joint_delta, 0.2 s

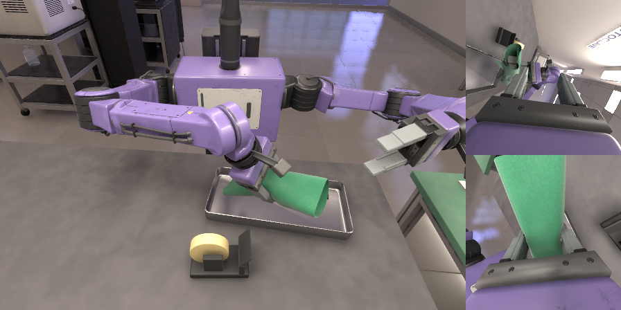R joints 108 15 91 80 103 90 -19, 461 102 138, -20 51 -84, 80 -41 -44, 61. L joints 79 81 125 99 135 73 24, 511 273 263, 33 -93 -18, 22 -11 97, 60. Torso joints 627. Base. Camera 867 11 566, -76 0 -65, -1 100 1

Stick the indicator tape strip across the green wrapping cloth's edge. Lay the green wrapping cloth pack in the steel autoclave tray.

R590375415481413585391491 L500501500501500500500500 B500500500
